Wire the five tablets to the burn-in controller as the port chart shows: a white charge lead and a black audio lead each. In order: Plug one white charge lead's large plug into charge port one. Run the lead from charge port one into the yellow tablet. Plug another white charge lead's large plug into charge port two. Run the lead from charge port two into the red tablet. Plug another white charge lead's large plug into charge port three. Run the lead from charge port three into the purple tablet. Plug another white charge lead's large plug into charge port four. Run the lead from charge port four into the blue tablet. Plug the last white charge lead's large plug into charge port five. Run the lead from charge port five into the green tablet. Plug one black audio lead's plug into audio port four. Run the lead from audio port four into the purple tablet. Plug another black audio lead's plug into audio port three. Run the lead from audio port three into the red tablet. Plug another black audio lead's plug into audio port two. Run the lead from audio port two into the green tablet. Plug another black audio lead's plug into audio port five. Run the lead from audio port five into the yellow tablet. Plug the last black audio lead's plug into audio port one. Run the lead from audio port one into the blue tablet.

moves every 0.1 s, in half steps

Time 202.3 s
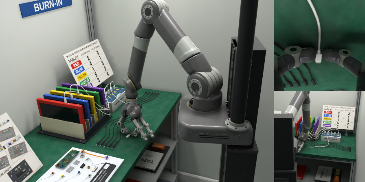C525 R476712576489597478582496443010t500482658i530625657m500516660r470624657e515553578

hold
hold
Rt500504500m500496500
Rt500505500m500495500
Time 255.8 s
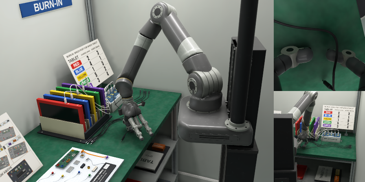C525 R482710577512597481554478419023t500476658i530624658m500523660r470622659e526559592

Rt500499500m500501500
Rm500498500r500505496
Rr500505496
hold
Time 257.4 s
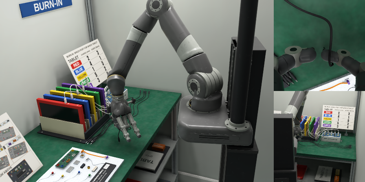C525 R465698567501600495555495417006t500483657i530621660m500512659r470622659e521548576

R500500500t500501500i500504496r500503497
R500500500500500500500r500503497
Rr500505496
hold
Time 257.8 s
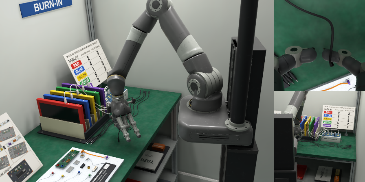C525 R465698567501600495555496417008t500483658i530621660m500515660r470623658e520548575

Rr500503497
hold
hold
hold
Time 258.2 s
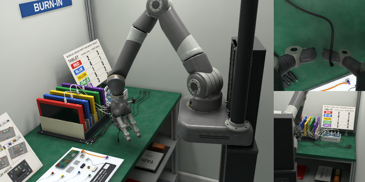C525 R465698567501600495555496417008t500483658i530621660m500515660r470625657e520548575

hold
R499514502490500492500t500494500m500506500
R499528502483500488500t500486501m500514500
R504532506486500493500t500479503m500521503
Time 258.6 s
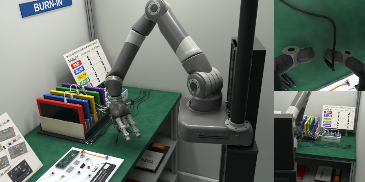C525 R465702567506599488555486417023t500476658i530621660m500523660r470625657e519553581

R510528508t500482503
R516524510500500500500
R518526510
R515524512
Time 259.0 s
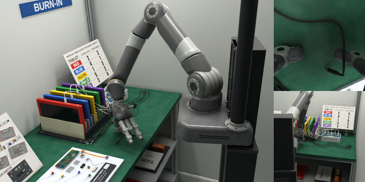C525 R469708569507599487555485418051t500462660i530621660m500536663r470625657e518557585

R516518510
R512510502
R508506496
R507502492
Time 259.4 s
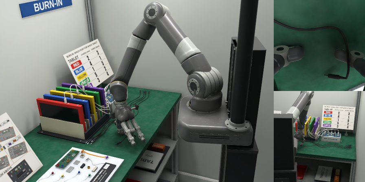C525 R471710569507599487555485418052t500461661i530621660m500536663r470625657e518558586

R508500488
R508500488
R508498490
R505492491
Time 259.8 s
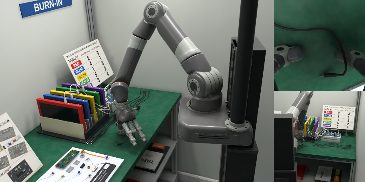C525 R473710567507599487555485418052t500461661i530621660m500536663r470625657e518557585

R503484492
R495470496
R486460497
R480456497
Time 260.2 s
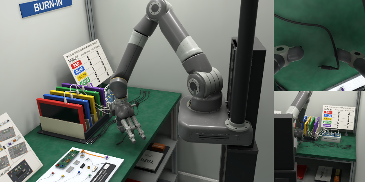C525 R471703566506599487555486418052t500461661i530621660m500536663r470625657e521553583

R477460498
R485476499
hold
hold
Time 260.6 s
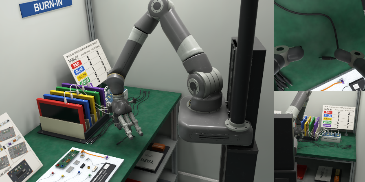C525 R469699566507599487555485418052t500461661i530621660m500536663r470625657e522551581

hold
hold
hold
hold
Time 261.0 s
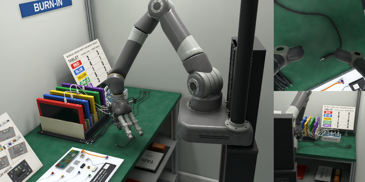C525 R469699566507599487555485418052t500461661i530621660m500536663r470625657e522551581

R497492490499508502500t500502498i500504497m500498497
R497486480500518506500t500512497m500489497
R492490468499530508500t500513497m500488497
R487496457499538508500t500510498m500490499
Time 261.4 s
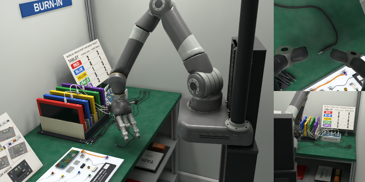C525 R467697560500599486540487409033t500471659i530624657m500527660r470625657e524548578

R482498455501542504500
R481498457502544501500t500507500m500495500
R484500467503540497500t500503500m500495500
R486504478504534495500m500495500
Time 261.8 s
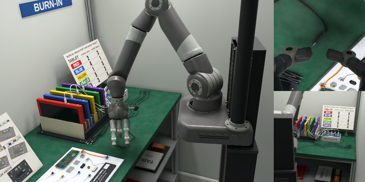C525 R463697552496599489509489401022t500476658i530625657m500521660r470625656e519545569

R491508488502524494500t500503500
R496510494502514494500t500503500
R499506497t500502499i500498501m500495498r500498502
R500502500500502500500t500502500i500500499m500499500r500500501
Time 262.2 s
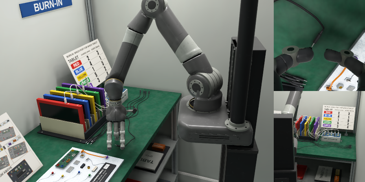C525 R462698551498600490499490400015t500478658i530623658m500517659r470624657e515545565

R500500500t500502498i500499501m500496498r500498502
Rt500501500i500502499m500502501r500500499
R501504498t500502500m500500501
R506520496500506500500t500501500i500499501m500498500r500501499
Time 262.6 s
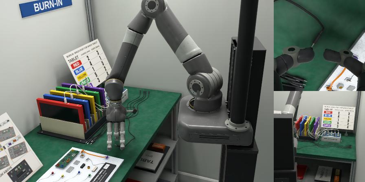C525 R462699551498599490498490401014t500480658i530625657m500517660r470620661e514546566

R508540494500514500500t500502500i500499500m500500501r500504496
R510548495500516500500t500502499i500499501m500496498r500504497
R510546495502516501500t500501500i500501499m500501500r500505496
R505534498502510501500
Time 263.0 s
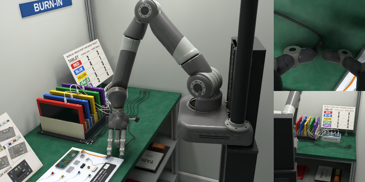C525 R464709549497600491487490401010t500481657i530625657m500515659r470623658e507550564

R501522498m500502501
R500512500i500502498
R500508500
hold
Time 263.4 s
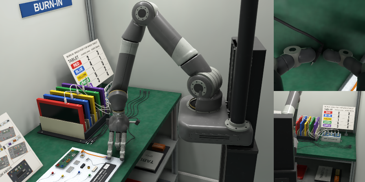C525 R464712549497600491486490401012t500481658i530622659m500516660r470623658e504552564

hold
hold
hold
R500498500500488500500t500498500m500502500
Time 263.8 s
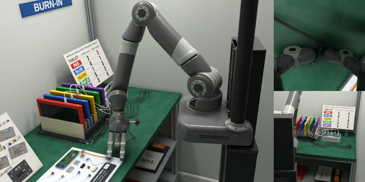C525 R464712549497600491488491401012t500481658i530623659m500516660r470623658e504552564

R497498501500480500500
R497500501500486500500
hold
hold
hold
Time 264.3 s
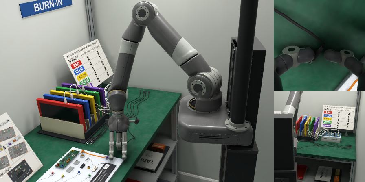C525 R464712550498600491496491401016t500479658i530623659m500518660r470623658e504553565

Rt500505500i500502498m500496500
R501502498t500506500m500495500
hold
Rt500504500m500495500
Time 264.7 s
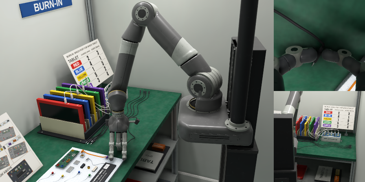C525 R464712549498600491496491401006t500484658i530622660m500514660r470623658e504553565

R500500500496500501500t500498500m500495500
R499498502492500499500m500495500
R501488503492500499500m500495500
R502476501t500504498i500502498m500496497r500501499
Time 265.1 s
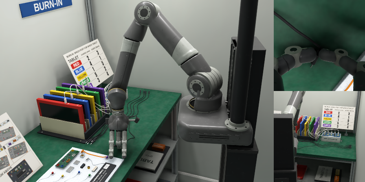C525 R464710550498599486496486401003t500482658i530622660m500508660r470623658e507554570

R500468500497500501500t500511495i500499500m500487491r500498502
R500470500t500517491i500496503m500479485r500494505
R500482500t500517490i500493505m500478484r500491507
Rt500515492i500494504m500480487r500491507
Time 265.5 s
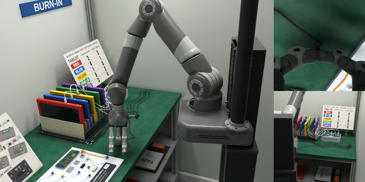C525 R464705549497599485496485401000t500488656i530612668m500505657r470614666e512550571

R498500499i500496503r500493505
Rt500514492i500499500r500497502
Rt500514492i500501499m500478486
Rt500514491r500501499
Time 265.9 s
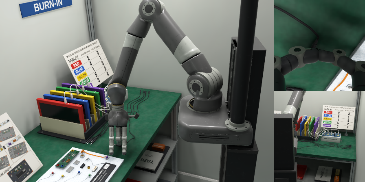C525 R464705549498599485496485401000t500489656i530604673m500505657r470606672e512550571

Rt500512492m500481487r500505497
Rt500504496i500508495m500493494
Rt500496500i500515489m500506501r500513490
Rt500492502i500515489m500512503r500518486
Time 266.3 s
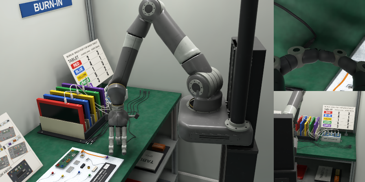C525 R464705549498599485496485401000t500487656i530610669m500508657r470610669e512550571

hold
Rt500495501
R497486501503500499500i500506495m500502501
R490460505509500499500t500499500i500505496
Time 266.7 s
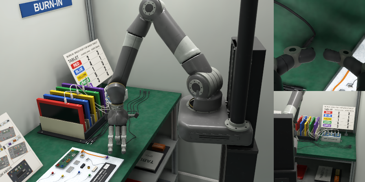C525 R463703550498599487496487401012t500481657i530615665m500517660r470624657e512549570

R488456504510500501500t500501500i500505496m500499500
R494476500i500505496
Ri500505496
Ri500505496m500499500
